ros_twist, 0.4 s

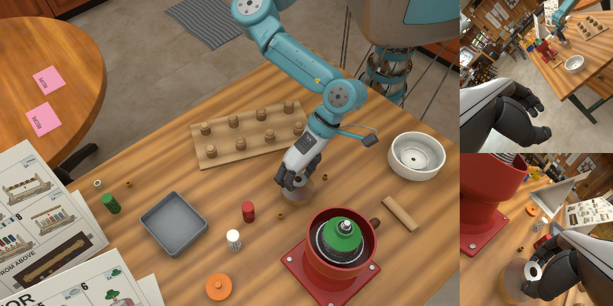R 470 -467 70, 0 0 -100, 35 -94 0, 32, tips 15 24 124, 23 71 125, 6 72 125. L 475 262 336, 0 0 -100, -50 87 0, 28, tips 15 -26 124, 24 -68 125, 6 -68 125. Base. Camera 863 -625 788, -57 2 -82, 17 98 -10

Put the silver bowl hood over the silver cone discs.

right_twist: {linear: {x: 0.073, y: 0.009, z: 0.191}, angular: {x: 0.02, y: 0.00, z: 0.41}}
right_gripper: {position: 0.017}
right_thumb: {thumb_x: 0.000, thumb_y: 0.000, thumb_z: 0.000}
right_index: {index_x: 0.000, index_y: 0.000, index_z: 0.000}
right_middle: {middle_x: 0.000, middle_y: 0.000, middle_z: 0.000}
left_twist: {linear: {x: 0.000, y: 0.000, z: 0.000}, angular: {x: 0.00, y: 0.00, z: 0.00}}
left_gripper: {position: 0.028}
left_thumb: {thumb_x: 0.000, thumb_y: 0.000, thumb_z: 0.000}
left_index: {index_x: 0.000, index_y: 0.000, index_z: 0.000}
left_middle: {middle_x: 0.000, middle_y: 0.000, middle_z: 0.000}
cmd_vel: {linear: {x: 0.000, y: 0.000}, angular: {z: 0.000}}
